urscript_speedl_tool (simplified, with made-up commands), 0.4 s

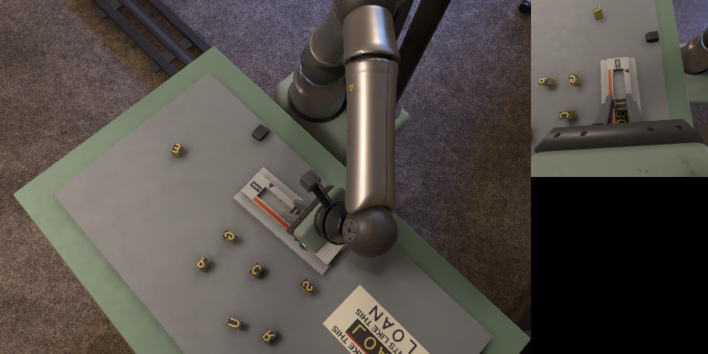R 53 814 253, -43 82 39, 67 0 74, 23. Base. Camera 1747, 0 93 37, 100 0 0

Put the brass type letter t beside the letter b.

speedl(in_tool([-0.009, -0.001, 0.012, -0.01, 0.01, 0.01]), a=5)
rq_move(255)
set_base([0.000, 0.000, 0.000])
